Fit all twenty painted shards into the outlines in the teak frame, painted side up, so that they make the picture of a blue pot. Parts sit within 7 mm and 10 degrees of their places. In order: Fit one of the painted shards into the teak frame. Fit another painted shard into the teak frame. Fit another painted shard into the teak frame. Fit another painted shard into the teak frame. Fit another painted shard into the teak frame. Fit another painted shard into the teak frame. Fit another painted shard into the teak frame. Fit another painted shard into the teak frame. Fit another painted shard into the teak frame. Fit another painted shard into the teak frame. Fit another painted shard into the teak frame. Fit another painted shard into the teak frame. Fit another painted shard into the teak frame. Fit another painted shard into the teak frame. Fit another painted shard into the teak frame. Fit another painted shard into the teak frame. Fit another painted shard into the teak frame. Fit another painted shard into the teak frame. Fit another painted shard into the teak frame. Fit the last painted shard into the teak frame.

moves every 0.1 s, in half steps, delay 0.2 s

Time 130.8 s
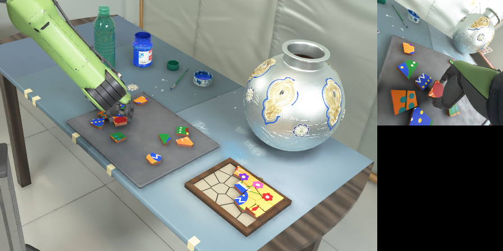C536 R462723566508599492598494519025t515519624i515575625m507544565r490541557e462654500

R586482499490434487500
R585490500483434489500m500501499r500501499
R585492500477436489500
R589494502473438487500
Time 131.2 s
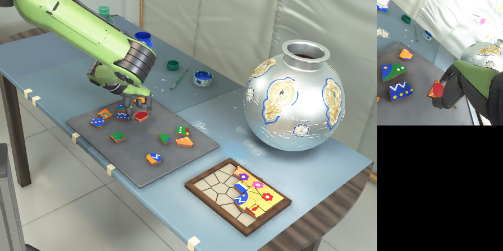C536 R478719566520598494581488558025t515519624i515574625m507544563r490542556e476635500

R595496504469442489500
R599498509473452493500
R602502511480464500500
R598502510490480510500
